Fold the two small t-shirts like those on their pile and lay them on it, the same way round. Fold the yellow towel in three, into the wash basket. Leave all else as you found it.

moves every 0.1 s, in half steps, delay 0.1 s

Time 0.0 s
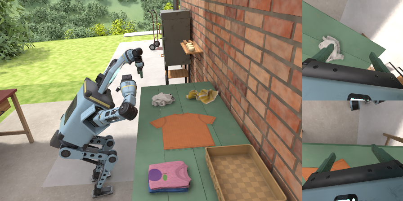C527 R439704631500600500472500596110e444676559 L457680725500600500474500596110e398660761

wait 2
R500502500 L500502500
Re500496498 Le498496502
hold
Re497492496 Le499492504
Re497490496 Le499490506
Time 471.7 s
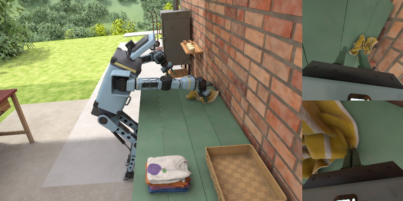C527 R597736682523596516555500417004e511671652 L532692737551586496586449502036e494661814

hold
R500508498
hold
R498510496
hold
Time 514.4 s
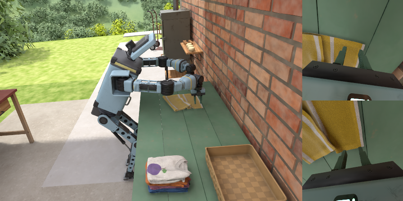C527 R576726660500600500600500501036e512665617 L573727726500600500600500501037e512665774

L500500500
hold
R500502500 L502502500
R506506500 L504506500
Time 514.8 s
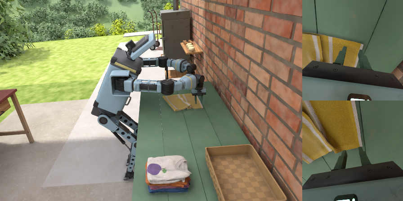C527 R577726660500600500600500501036e512665618 L574727726500600500600500501037e512665773

R510512500500500500497 L508510502500500500497
R514518500 L512518502
R514524498 L512524504
R510528500 L508528502
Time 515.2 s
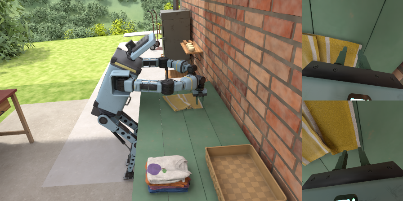C527 R579729660500600500600500501033e512666621 L576730726500600500600500501034e513666771

R506528500 L504528500
R502522500 L502524500502500500500
R500516500 L500518500
R500510500 L500510500
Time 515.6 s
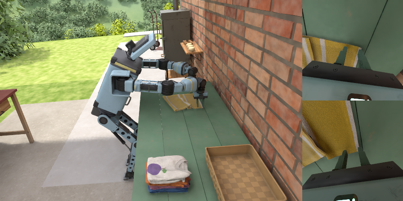C527 R580734660500600500600500501033e513669624 L576735727500600500600500501034e513669769

hold
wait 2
R500502498 L500500500
R500504498 L500504500
R500508500 L500508500
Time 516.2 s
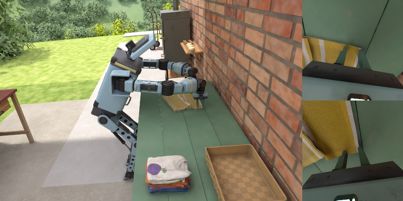C527 R580735660500600500600500501033e512670624 L576736727500600501600500501034e512670768

R500508500 L500510500
R500508500 L500508500
R500508500 L500508500500500500497
R500510500 L500510500500500500496
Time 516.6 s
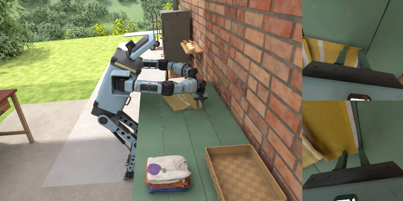C527 R580736660500600500600500500033e512670624 L576737727500600500600500501034e512671768

L500508500500500500510
L500508500500500500503
hold
R500508500500500500494 L500510500500500500490
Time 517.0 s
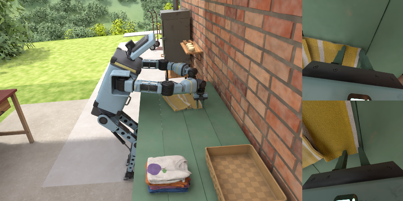C527 R580736660500600500600500500033e512671624 L576737726500600500600500501040e512671768

R498508500 L500510502500500500493
R498508500500500500494 L500508502500500500490
R498510500 L498508502500500500497
R498510500500500500496 L498510502500500500490
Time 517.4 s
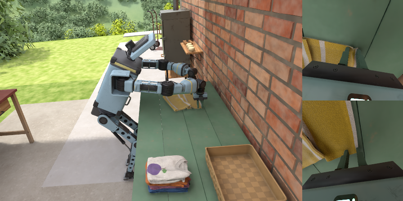C527 R580736660500600500600500501023e512671624 L576737726500600500600500501021e512671769

L498510502500500502495
R498508500500500500495 L498510502502500502495
L498510502502500500504
R498510500498500500495 L498510502500500500493
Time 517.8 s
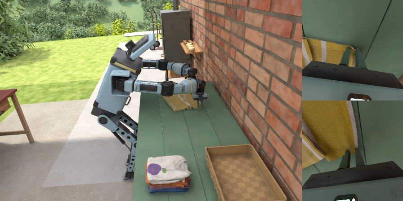C527 R579736660501600500600499500016e512671623 L576737726500600500600500501017e512671769

L498510502
R496510500500498500496
L498510502502500500497
R498510498500500502500 L496510502
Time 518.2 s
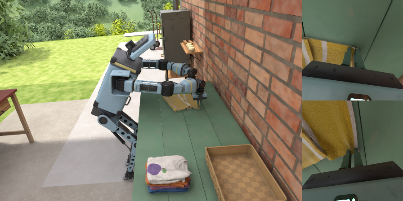C527 R579736660501600500600499501010e512671622 L575737726500600499600500501011e512671770

R496508498 L496510502502500502497
R496510498498500502495 L496510504
R496510498500500500495
R498510498 L496510502500500500500
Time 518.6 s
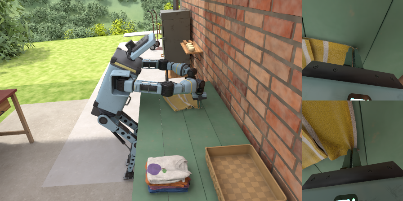C527 R578736660501600500600499501004e512671622 L575737726500600500600500501004e512671770

hold
R498510498498500502500 L498510504500500502490
R498510498498500502490
hold
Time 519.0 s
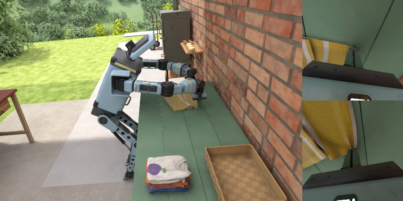C527 R578736660501600501600499501004e512671621 L575737726500600499600500501004e512671771

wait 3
R506502498498500498500 L504504502502500498500
R512494498498500494500 L510496504502500494500
R522488498500500490500 L518490504502500490500
R528484498500502486500 L524484504502500488500
